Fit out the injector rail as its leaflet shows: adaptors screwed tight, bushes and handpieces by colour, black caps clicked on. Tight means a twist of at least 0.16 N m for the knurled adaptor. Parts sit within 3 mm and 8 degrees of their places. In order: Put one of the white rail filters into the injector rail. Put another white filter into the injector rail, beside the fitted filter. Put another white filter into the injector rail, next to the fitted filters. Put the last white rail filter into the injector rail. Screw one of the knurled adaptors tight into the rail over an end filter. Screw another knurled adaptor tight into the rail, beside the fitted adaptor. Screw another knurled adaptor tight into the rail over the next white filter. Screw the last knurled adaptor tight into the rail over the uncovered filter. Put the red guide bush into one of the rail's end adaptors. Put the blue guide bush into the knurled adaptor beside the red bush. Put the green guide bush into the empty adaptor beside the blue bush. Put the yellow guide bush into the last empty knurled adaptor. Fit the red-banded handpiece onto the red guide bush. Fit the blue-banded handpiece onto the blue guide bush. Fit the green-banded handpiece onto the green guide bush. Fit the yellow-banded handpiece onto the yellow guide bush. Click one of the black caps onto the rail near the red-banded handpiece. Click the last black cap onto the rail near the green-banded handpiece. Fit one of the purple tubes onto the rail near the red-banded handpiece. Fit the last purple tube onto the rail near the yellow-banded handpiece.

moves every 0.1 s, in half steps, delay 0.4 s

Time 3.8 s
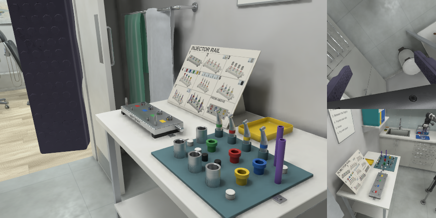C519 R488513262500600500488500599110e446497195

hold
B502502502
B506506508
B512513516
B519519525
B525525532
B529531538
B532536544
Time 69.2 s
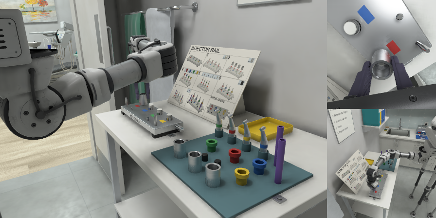C519 R475579523500600499400500497034e496526436

R500500500500612500500
R500500500500612500500
R500500500500612500500
R500500500500612500500
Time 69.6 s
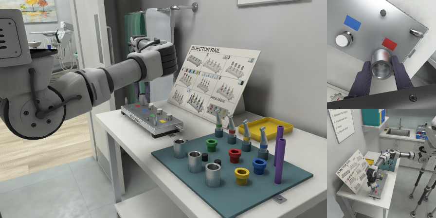C519 R475579523500600499409500541034e496526436

R500500500500614500500
R500500500500614500500
R500500500500612498500
R500500500500612498500
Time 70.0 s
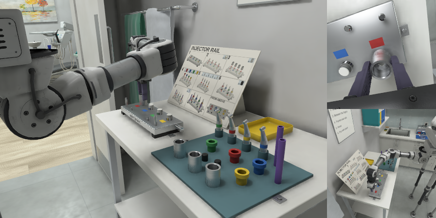C519 R475579523500600499468501595034e496524436

R500500500500612500500
R500500500500612500500
R500500500500612500500
R500500500500614500500
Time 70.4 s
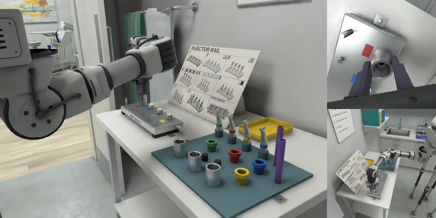C519 R475579523500600499548501588034e496523436

R500500500500614498500
R500500500500612498500
R500500500500612498500
R500500500500612498500
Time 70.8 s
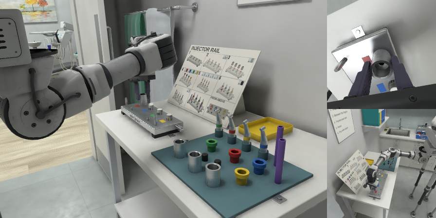C519 R475579523499600499597501524034e495521436

R500500500500612498500
R500500500500612498500
R502500500500612498500
R502500500500614498500
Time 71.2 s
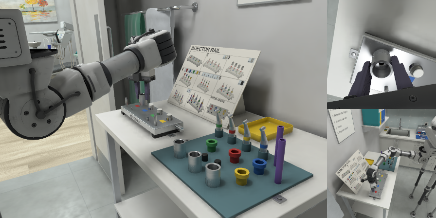C519 R475579523499600499583500444034e495518436

R500500500500608498500
R500500500500590500500
R500500500500566500500
R500500500500536500500
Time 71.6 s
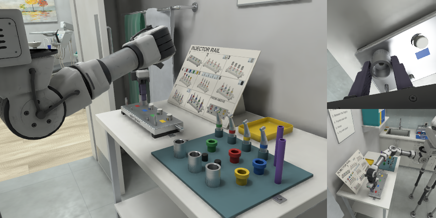C519 R475579523499600499516499401034e494516435

hold
hold
R502500500500500500511
hold
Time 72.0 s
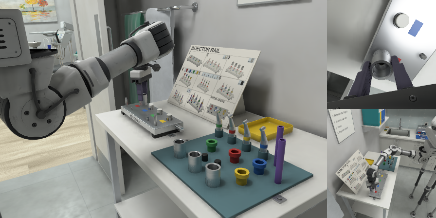C519 R475579523500600499458499409034e493513435

hold
hold
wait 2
R498500500
R498500500500472500500
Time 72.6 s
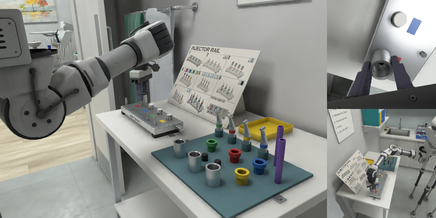C519 R475579523500600499456499410039e493513435

R498500500500430500500
R500500500500404500500
R500500500500396500500
R500502500500394500500
R500500500500392500500
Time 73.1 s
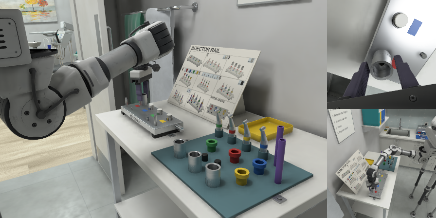C519 R475579523500600499463499407045e493513435

R500500500500394500500
R500500500500394500500
R500500500500394500500
R500500500500394500500
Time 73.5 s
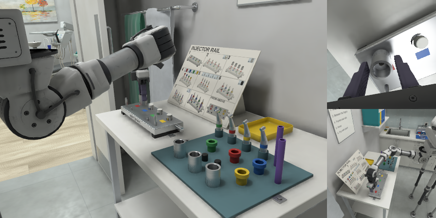C519 R475579523500600499535500406045e494516435

R500500500500394500500
R500500500500394500500
R500500500500394500500
R500500500500394500500
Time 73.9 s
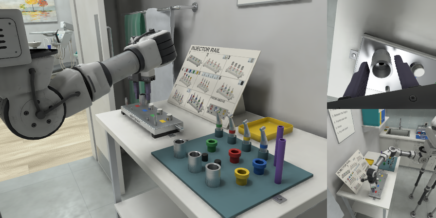C519 R475579523500600499591500459045e495519435

R500500500500394500500
R500500500500394500500
R500502500500392500500
R500500500500392500500
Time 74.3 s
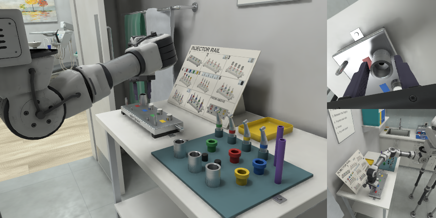C519 R475579523500600499594501535045e496521436

R500500500500394500500
R500500500500394500500
R500500500500394500500
R500500500500394500500
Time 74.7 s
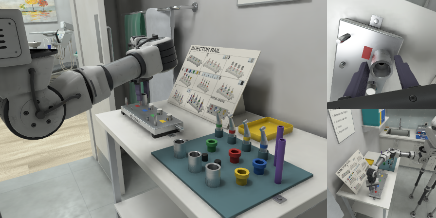C519 R475579523500600499542501591045e496523436

R500500500498394500500
R500500500498394500500
R500500500500406500500
R500500500500426500500
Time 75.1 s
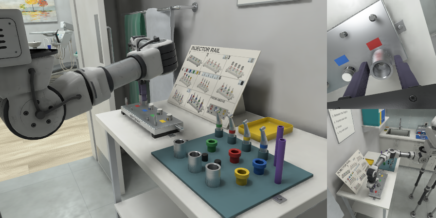C519 R475579523500600500465500594045e496524436

R500500500500452500500
hold
R500500500500496500500
R500500500500500500482
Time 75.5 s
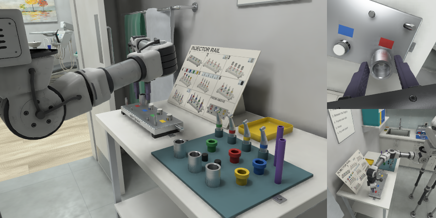C519 R475579523500600499411500545045e496526436

hold
hold
hold
hold
hold
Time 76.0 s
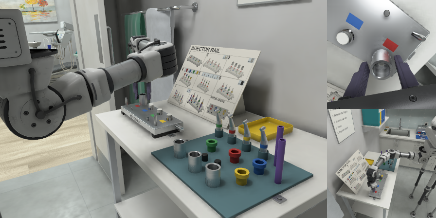C519 R475579523500600499403500525045e496526436

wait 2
R500500500500544500490
R500500500500588500500
R500500500500604500500
R500500500500606500500
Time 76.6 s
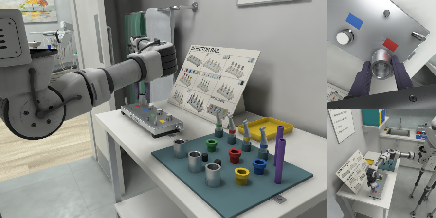C519 R475579523500600499403500525034e496526436

R500500500500606500500
R500500500500606498500
R500500500500606498500
R500500500500606500500
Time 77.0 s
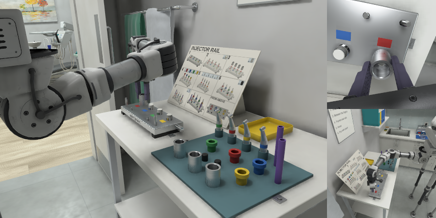C519 R475579523500600499427500568034e496525436

R500500500500606500500
R500500500500608498500
R500500500500608498500
R500500500500606500500
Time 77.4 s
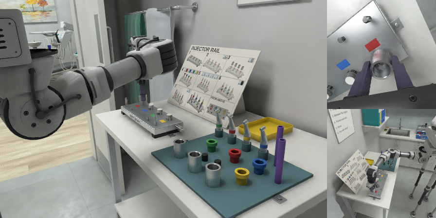C519 R475579523500600499496501600034e496524436

R500500500500606500500
R500500500500606500500
R500500500500606500500
R500500500500606498500
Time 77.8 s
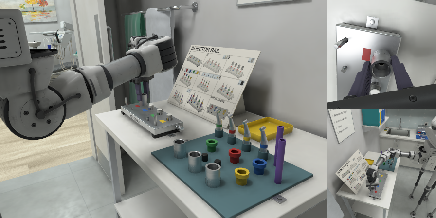C519 R475579523500600499568501573034e496522436

R500500500500606498500
R500500500500604500500
R500500500500594500500
R500500500500582498500
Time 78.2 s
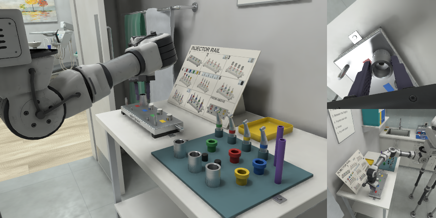C519 R475580523499600499600501504034e495520436

R500500500500568498500
R500500500500484500500
hold
hold
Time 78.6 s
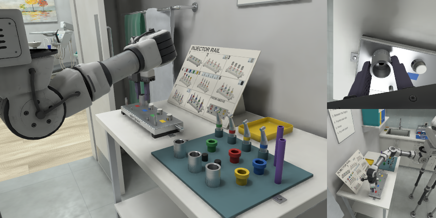C519 R475580523499600499577500436034e495518435

hold
hold
R500500500500534502500
R500500500498566502500
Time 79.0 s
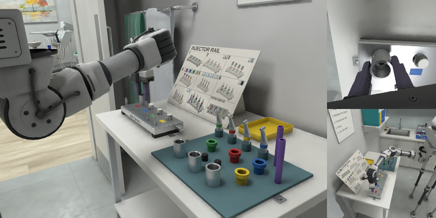C519 R475580523500600499571500430034e495518435

R500500500498574500500
R502500500500560500500
R500500500500536500500
hold
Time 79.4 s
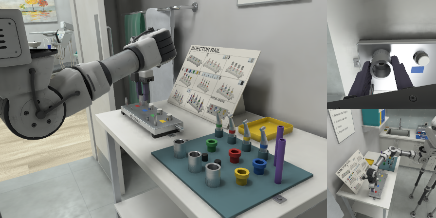C519 R475580523499600500559500420034e495517435

hold
R500500500500504500514
hold
hold
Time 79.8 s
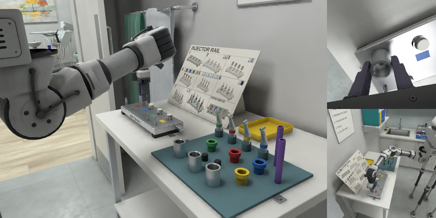C519 R475580523499600499529499404035e494516435

hold
R500498500
R500480500
R502460498
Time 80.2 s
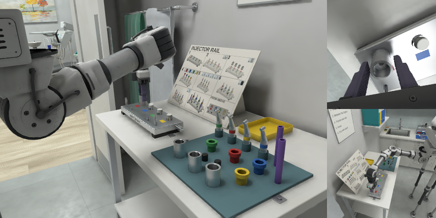C519 R475580523499600499528500404048e494516435

R505440486500494500500
R511432467500484500500
R520444438500468500500
R526464413498456500500
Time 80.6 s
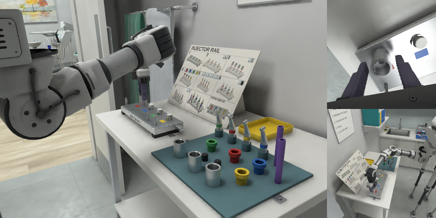C519 R475577523499600499528499404048e494515435

R531484403498452500500
R531498399500450500500
R531506399500448500500
R531508399498448500500
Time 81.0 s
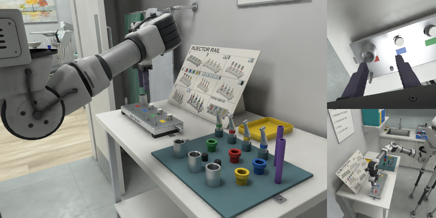C519 R478565513499600499543500410048e498508428

R531510399498450502500
R531512397498450502500
R531512397498448500500
R529512399498448500500
